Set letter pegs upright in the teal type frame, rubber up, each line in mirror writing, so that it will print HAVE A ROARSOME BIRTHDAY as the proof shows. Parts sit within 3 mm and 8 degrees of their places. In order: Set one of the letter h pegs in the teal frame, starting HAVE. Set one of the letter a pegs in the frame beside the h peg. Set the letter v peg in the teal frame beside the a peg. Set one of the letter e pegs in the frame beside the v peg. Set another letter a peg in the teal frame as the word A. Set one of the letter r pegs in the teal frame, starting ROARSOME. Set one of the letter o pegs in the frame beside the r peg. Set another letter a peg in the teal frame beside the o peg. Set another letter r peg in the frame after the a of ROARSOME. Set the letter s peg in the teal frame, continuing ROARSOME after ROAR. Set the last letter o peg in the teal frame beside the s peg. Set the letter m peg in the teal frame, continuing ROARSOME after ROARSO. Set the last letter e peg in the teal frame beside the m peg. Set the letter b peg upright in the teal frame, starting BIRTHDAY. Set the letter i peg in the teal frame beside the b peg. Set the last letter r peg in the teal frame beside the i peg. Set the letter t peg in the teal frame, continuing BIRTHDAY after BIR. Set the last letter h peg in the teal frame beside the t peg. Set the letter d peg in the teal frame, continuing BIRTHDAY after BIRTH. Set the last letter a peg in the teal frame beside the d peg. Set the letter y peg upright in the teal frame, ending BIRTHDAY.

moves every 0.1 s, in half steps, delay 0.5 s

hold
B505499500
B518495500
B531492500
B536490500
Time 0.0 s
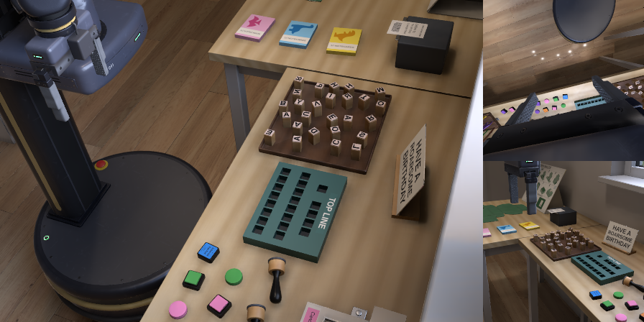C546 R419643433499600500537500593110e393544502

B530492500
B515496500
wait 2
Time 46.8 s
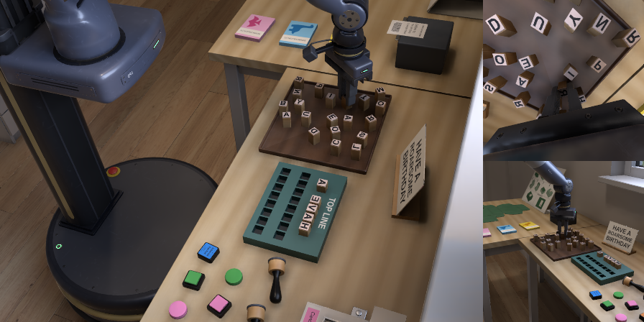C546 R538711496500600500454500589017e478593506

R473466449500540500500
R461484421501560502500
R451494399501576502500
R446498388500586500500
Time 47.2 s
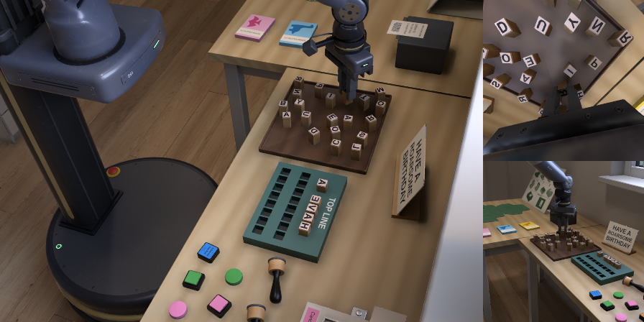C546 R538706496500600500454500589017e476590506

R445498386500588500500
R445498386500588500500
R445498386500588500500
R444498384500590500500
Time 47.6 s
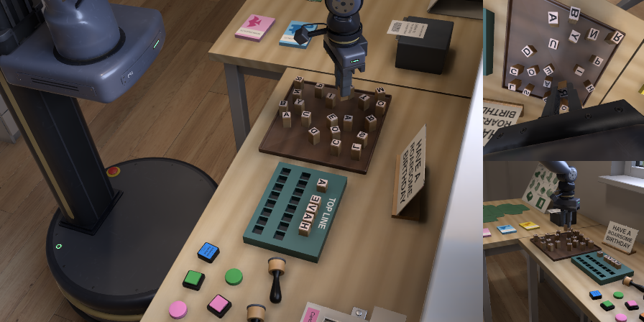C546 R533698485500600500481500598017e471583500

R443498383500590500500
R444498384498590501500
R443500387498590501500
R445500386500590500500
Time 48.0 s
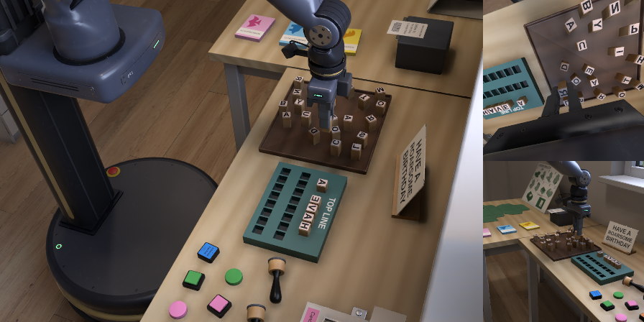C546 R522698461500600500545500589017e465581487

R447500390499586498500
R454504404500574500500
R463508424500560500500
R475512452498540501500
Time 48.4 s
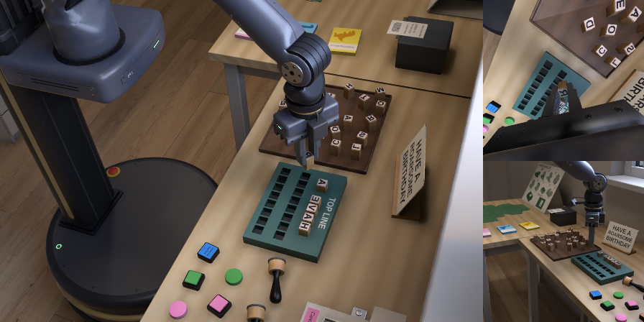C546 R510698436500600500591500542017e459583473

R487512478498518501500
R496506493500506500500
R497502499
hold
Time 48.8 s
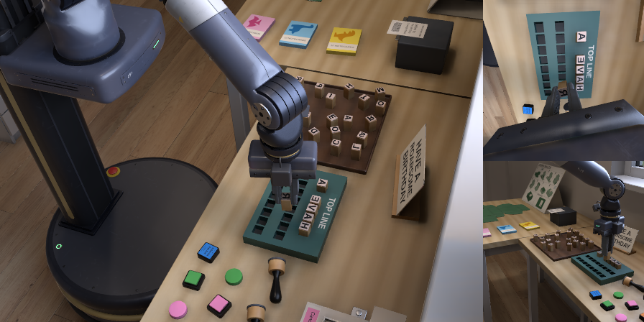C546 R499698412500600500598500480017e452588461

hold
hold
hold
hold
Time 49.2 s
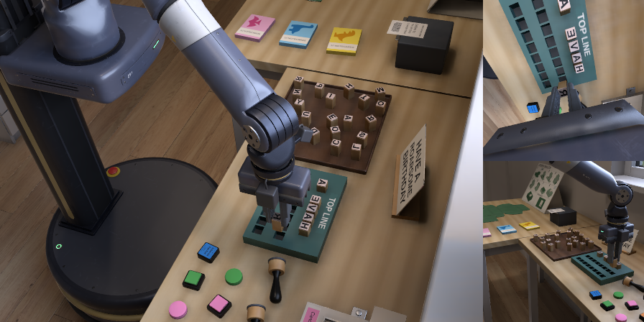C546 R495701405500600500592500462017e451592457

R499496503
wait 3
R498508501
R497518502
R497524502
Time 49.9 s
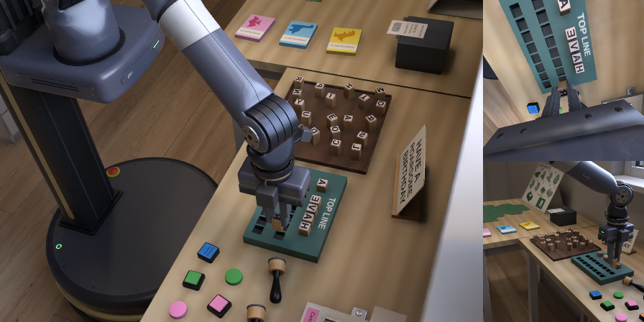C546 R495701406500600500592500462017e450592457

R498522501
R500520500
R498516501
R498512501
R498512501
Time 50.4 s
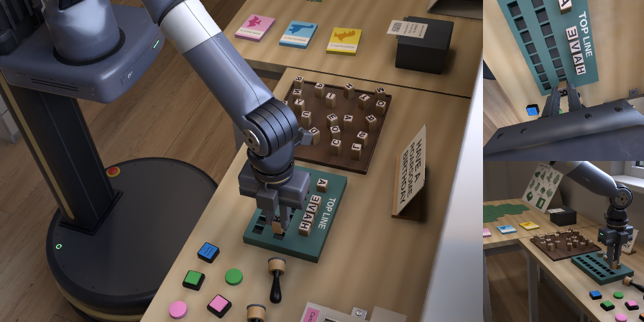C546 R495703406500600501592500462017e451593457

R498510501
R498508501
R498504501
hold
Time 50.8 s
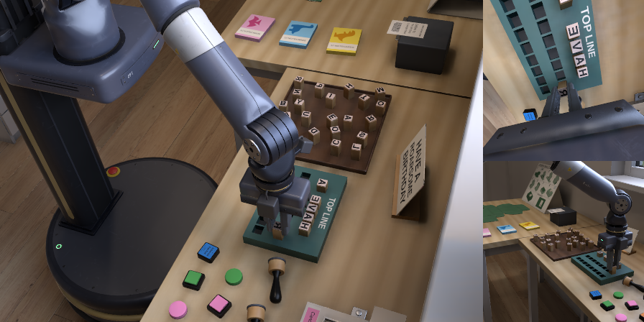C546 R495708406500600500592500462017e452596456

hold
R498498501499502498511
hold
R498498501500500500500
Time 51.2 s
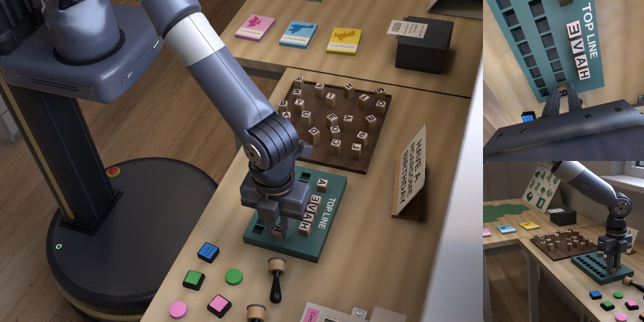C546 R495710406500600500592500462017e452598455

hold
hold
R498488501
R499474503
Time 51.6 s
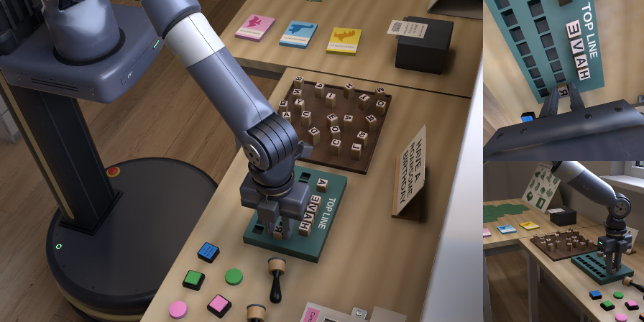C546 R495710406501600500592500461027e452598455

R501458506500498500500
R507452512500494500500
R521464532500484500500
R538484557500472500500
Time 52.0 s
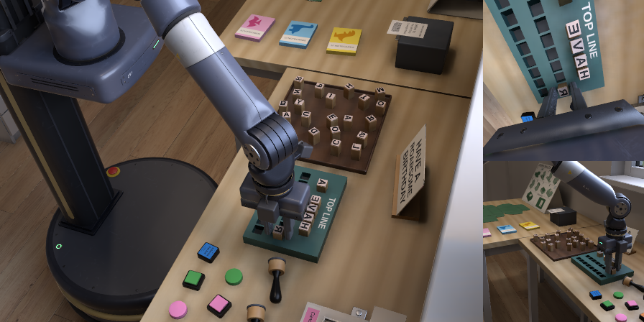C546 R495710406500600500592500461028e452598455

R556496581500458500500
R570498596500450500500
R575498605500446500500
R574498607499446498500
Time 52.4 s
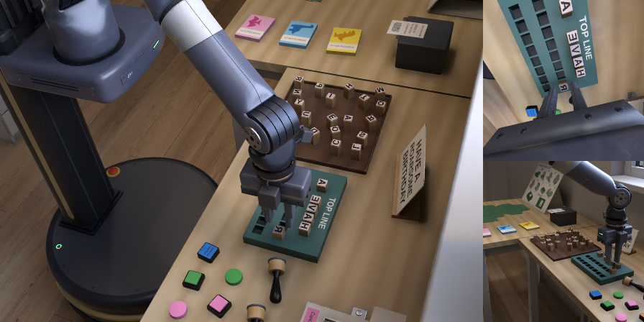C546 R497702407500600500593500464028e451593457

R575498609499444498500
R575498605500446500500
R576498606500446500500
R576500606500446500500
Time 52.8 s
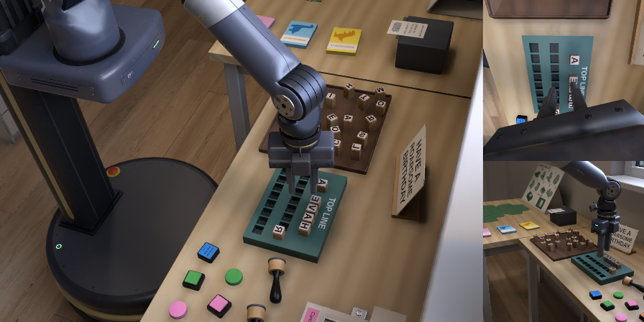C546 R510701425500600500600500496028e458590466

R573498606502444499500
R576498606502444499500
R573500601500448500500
R568500597500450500500
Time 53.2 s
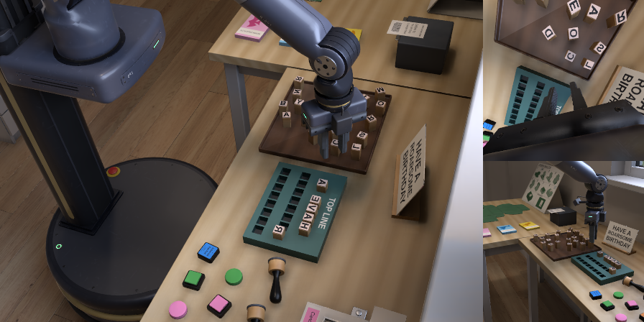C546 R527701448500600500593500537028e467590479

R556506581502458499500
R540514557501470497500
R521518532499484498500
R508516514500492500500
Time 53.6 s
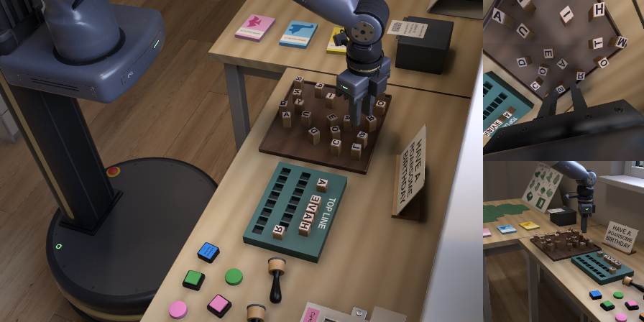C546 R543701471500600500570500571028e475595492

R501510502
hold
hold
hold
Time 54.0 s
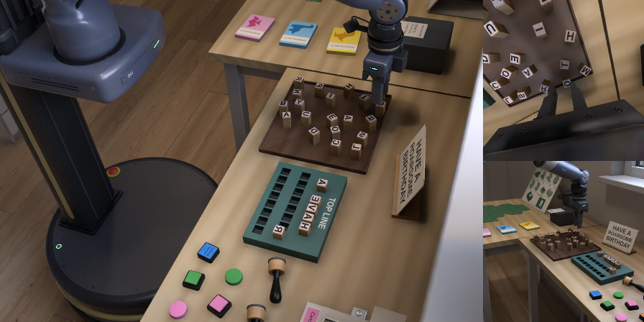C546 R555703487500600500548500588028e481603501

hold
hold
R498498497
hold
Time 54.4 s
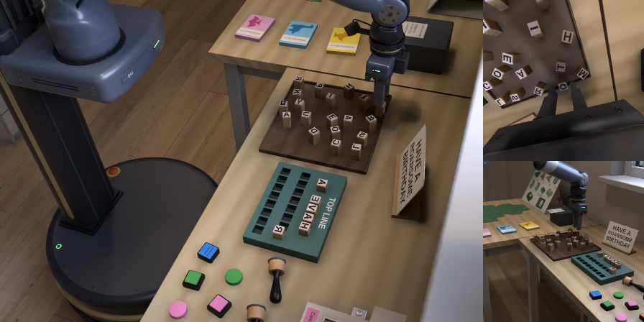C546 R555705487500600500546500589028e482606502

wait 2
R497506499
R497512499
R497520499
R499520498
R497518499
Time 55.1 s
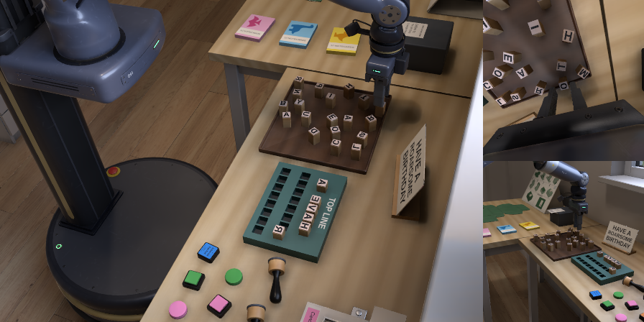C546 R555705487500600500546500589028e482606502

R497512499500500500472
R500506500
hold
hold
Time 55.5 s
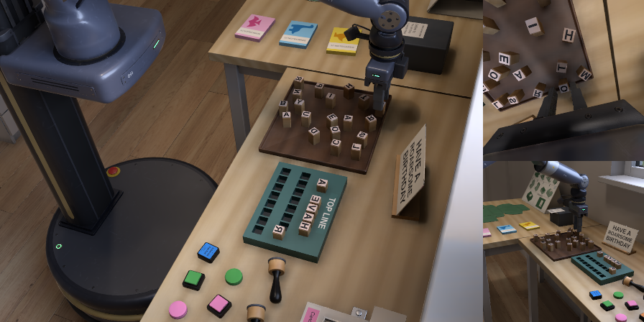C546 R555709487500600500546500589028e483608502

R497498499
R497488499
R497474499
R496450498
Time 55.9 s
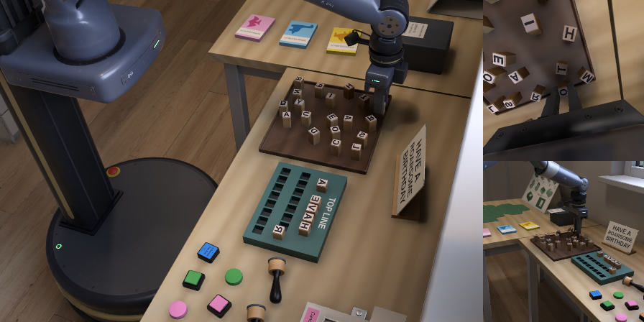C546 R555711487499600500546500589017e483611502

R493434492500496500500
R480444477500486500500
R465466456500474500500
R447484433500458500500
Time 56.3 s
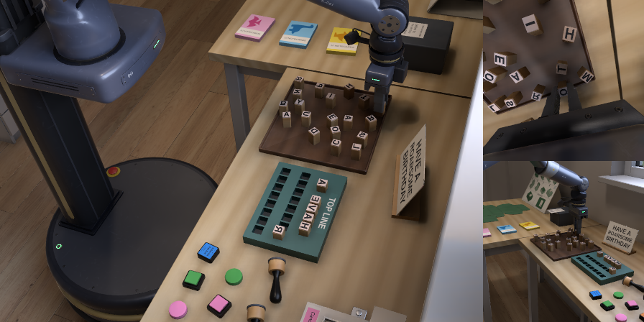C546 R555710487500600500546500589017e483610502

R434494414500448500500
R428498405500442500500
R426498402500440500500
R425498403499440498500
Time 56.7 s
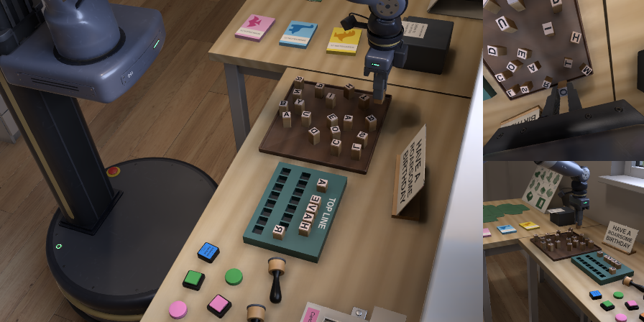C546 R553699484500600500539500592017e480601501

R424498401497438499500
R425498403498438501500
R425498403498438501500
R426498404498440501500
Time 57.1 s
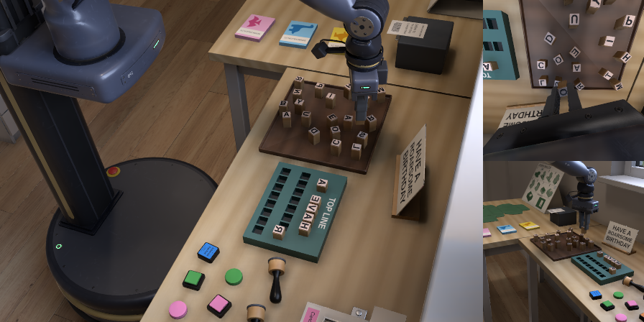C546 R539698465500600500501500600017e474592491

R425500403498438501500
R428500405500440500500
R428500405500442500500
R438504421497448499500
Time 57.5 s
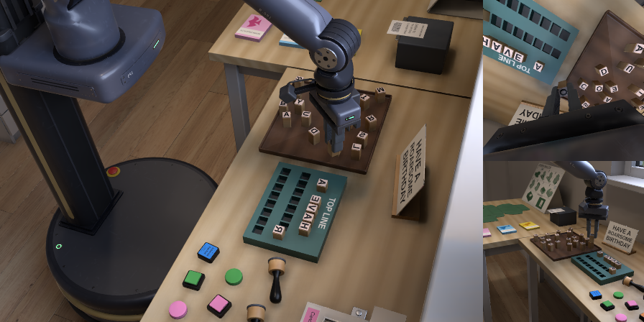C546 R523697444500600500457500590017e466587480

R447510433497456499500
R468512461498474501500
R483512480500488500500
R494506494500494500500
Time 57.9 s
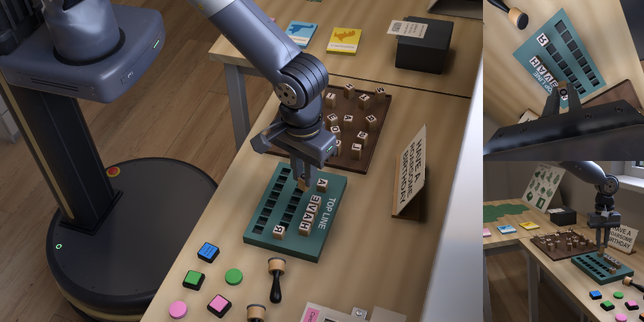C546 R507698423500600501422500563017e457587468

R497502499
hold
hold
hold
